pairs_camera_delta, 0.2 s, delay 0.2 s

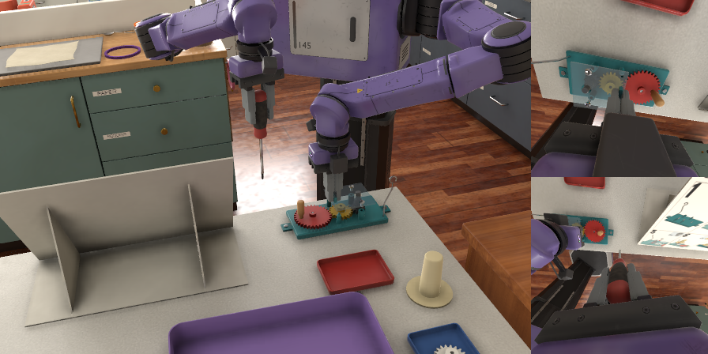R -12 -127 1086, 5 85 52, -88 28 -38, 30. L 148 37 1183, 6 85 52, -97 17 -16, 6. Base. Camera 730, -6 -85 -52

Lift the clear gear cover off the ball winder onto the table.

R: position x=+0 y=-1 z=+0 grip=-10 | L: position x=+2 y=-42 z=-33 rotation rx=-0.1 ry=+0.0 rz=+0.0 grip=-6 | base forward=+0 left=+0 turn_left=+0.0
